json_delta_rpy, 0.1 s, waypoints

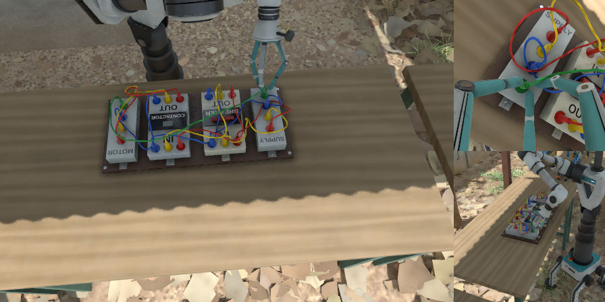R 487 -97 88, 22 -46 -86, -82 -57 10, 16, tips 0 -18 199, 11 7 198, -10 6 198. Base. Camera 653 -693 876, -20 39 -90, 90 43 -2

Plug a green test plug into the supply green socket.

{"arm": {"position": {"x": 3.1, "y": -1.2, "z": 5.7}, "rotation": {"roll": 22.4, "pitch": 10.4, "yaw": -2.0}, "grip": 0.13, "thumb": {"thumb_x": 0.0, "thumb_y": 1.1, "thumb_z": 1.1}, "index": {"index_x": 5.5, "index_y": 2.1, "index_z": 1.1}, "middle": {"middle_x": -3.8, "middle_y": 2.3, "middle_z": 0.9}}, "base": {"forward": -0.2, "left": 0.1, "turn_left": 0.0}}
